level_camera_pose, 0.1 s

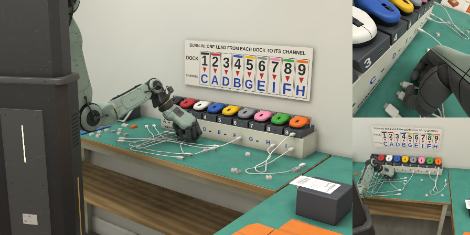R 51 547 1825, 15 93 33, 82 6 -57, 6, tips 22 39 129, 24 74 131, 8 52 90, -14 49 80. Base. Camera 552, 0 24 97, 100 0 0
R513637706515593533582506443006t500500500i500500500m500500500r500500500 B500500500

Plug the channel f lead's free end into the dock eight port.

R516637704519593531575506434006
